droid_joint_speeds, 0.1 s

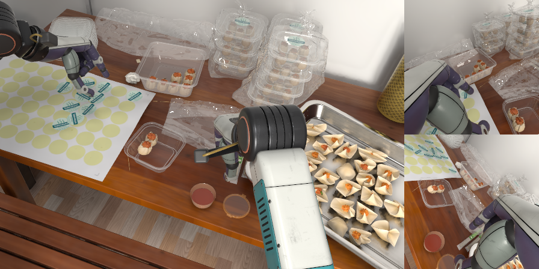R joints 39 69 -21 111 79 -72 -2, 509 -329 184, 0 0 -100, 86 50 0, 26, tips 16 16 122, 16 78 123, 7 35 84, -8 31 76, -18 32 68. L joints 57 20 -40 102 38 -82 60, 607 -14 186, 0 -47 -88, -100 0 0, 27, tips 16 -16 122, 16 -80 123, 6 -35 84, -9 -31 76, -18 -32 68. Torso joints 328. Camera 85 -396 733, 64 17 -75, 33 -94 7

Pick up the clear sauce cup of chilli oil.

[-0.09, -0.24, -0.14, -0.30, 0.23, 0.10, -0.94, 0.54, 0.000, 0.000, 0.000, 0.000, 0.000, 0.000, 0.000, 0.000, 0.000, 0.000, 0.000, 0.000, 0.000, 0.000, 0.000, -0.36, -0.13, 0.15, 0.05, 0.00, 0.51, 0.16, 0.52, 0.000, 0.000, 0.000, 0.000, 0.000, 0.000, 0.000, 0.000, 0.000, 0.000, 0.000, 0.000, 0.000, 0.000, 0.000, 0.000]
